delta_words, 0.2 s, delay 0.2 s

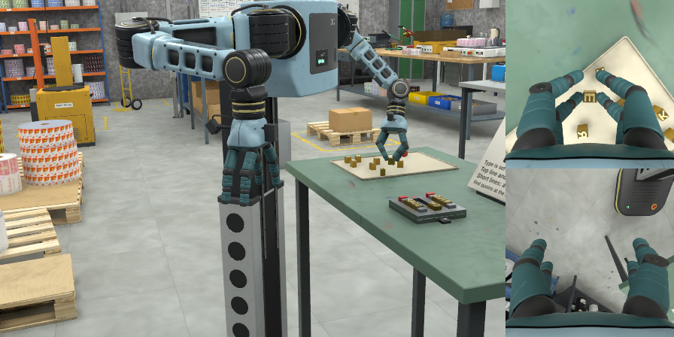R -14 298 1001, 0 100 0, 46 0 89, 112, tips 19 -66 131, 19 66 131, -19 66 131, -19 -66 131. L 437 443 1796, -18 91 -38, -90 0 43, 15, tips 19 15 131, 19 -16 131, -19 -17 132, -19 17 132. Base. Camera 1369, -1 25 97, 100 4 0

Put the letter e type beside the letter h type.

R near 1t500500500i500500500m500500500r500500500 L right 13 up 24 near 125 ccw 13 tipright 2 open 1t500500500i500500500m500504498r500495498 B500500500
